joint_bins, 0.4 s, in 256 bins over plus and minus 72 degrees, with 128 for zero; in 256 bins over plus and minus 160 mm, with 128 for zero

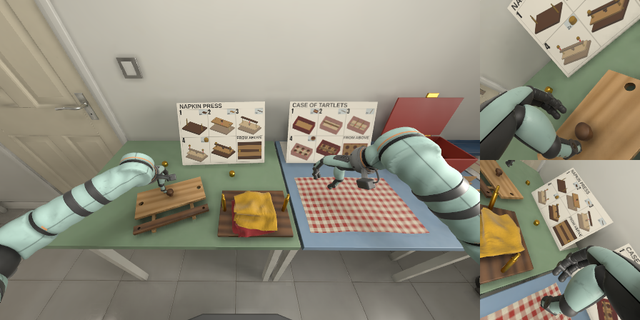R joints 36 61 -8 122 99 -102 48, 469 -253 202, 0 0 -100, 86 50 0, 32, tips 13 17 104, 20 62 105, 6 62 105. L joints 44 59 -36 110 66 -99 94, 538 283 97, 0 0 -100, -96 -27 0, 43, tips 12 -11 105, 20 -67 106, 5 -68 105. Torso joints 238. Base. Head 0 34. Camera 151 0 570, 74 0 -67, 0 -100 0

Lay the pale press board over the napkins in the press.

128 128 128 128 128 128 128 101 128 128 128 128 128 128 128 128 128 125 124 125 123 119 135 125 138 128 128 128 128 128 128 128 128 128 128 128 128 128 128 128
